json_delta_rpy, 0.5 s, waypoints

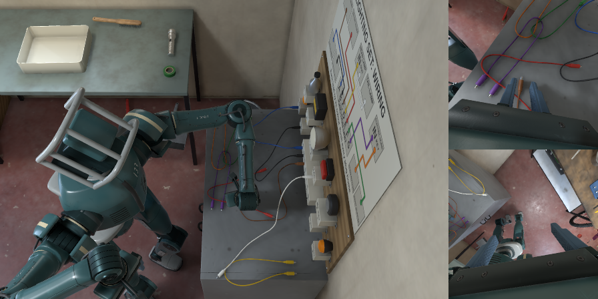R 323 -252 1340, 0 0 -100, 0 -100 0, 110. L 364 276 952, -39 40 -83, 72 69 -1, 28. Base. Camera 671 -365 2421, -26 46 -85, 88 47 -1

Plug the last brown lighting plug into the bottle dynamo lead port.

{"right": {"position": {"x": -0.2, "y": 0.1, "z": 0.0}}, "left": {"position": {"x": -2.2, "y": 0.0, "z": -33.7}, "rotation": {"roll": 0.0, "pitch": 0.0, "yaw": 2.1}}, "base": {"forward": 0.1, "left": 0.0, "turn_left": 0.0}}
